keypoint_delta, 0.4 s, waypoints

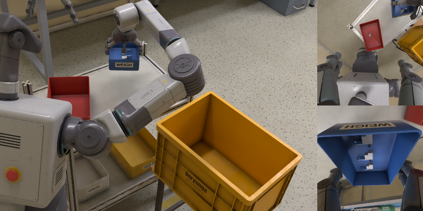R -65 1027 1428, -3 92 40, -100 0 -8, 115, tips 0 -66 146, 12 66 147, -12 66 147. L -285 746 1201, 0 100 0, 99 0 -16, 126, tips 0 75 145, 12 -74 147, -12 -74 147. Camera 1879, 5 68 73, 100 -7 0

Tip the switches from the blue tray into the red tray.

R436485468494507465523508491t500522503i500481503m500482503 L500500500
